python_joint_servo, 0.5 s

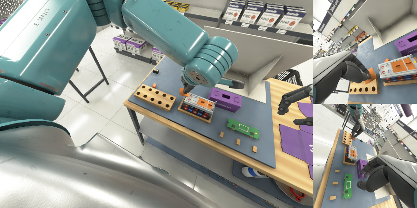R joints 74 64 -45 119 94 -78 -3, 443 -227 210, 0 0 -100, 57 82 0, 22, tips 15 28 124, 23 65 125, 6 65 125. L joints 118 17 -105 119 72 -97 127, 446 70 158, 2 3 -100, -89 -45 -3, 0, tips 15 -41 125, 16 -54 126, 7 -44 67. Torso joints 294. Base. Camera 137 34 478, 50 27 -82, 47 -88 0
right.servo_j([1.284, 1.108, -0.793, 2.076, 1.633, -1.358, -0.056])
right.gripper.move(0.022)
right.move_thumb(0.015, 0.028, 0.124)
right.move_index(0.023, 0.065, 0.125)
right.move_middle(0.006, 0.065, 0.125)
left.servo_j([2.058, 0.289, -1.841, 2.073, 1.260, -1.690, 2.211])
left.gripper.move(0.000)
left.move_thumb(0.015, -0.041, 0.125)
left.move_index(0.016, -0.054, 0.126)
left.move_middle(0.007, -0.044, 0.067)
torso.move(0.294)
base.move(0.000, 0.000, 0.000)

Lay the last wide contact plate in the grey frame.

right.servo_j([1.284, 1.109, -0.792, 2.076, 1.634, -1.358, -0.056])
right.move_thumb(0.015, 0.029, 0.124)
right.move_middle(0.006, 0.064, 0.125)
left.servo_j([1.987, 0.239, -1.943, 2.008, 1.009, -1.490, 1.969])
left.move_thumb(0.016, -0.046, 0.122)
left.move_index(0.017, -0.049, 0.124)
left.move_middle(0.007, -0.044, 0.068)
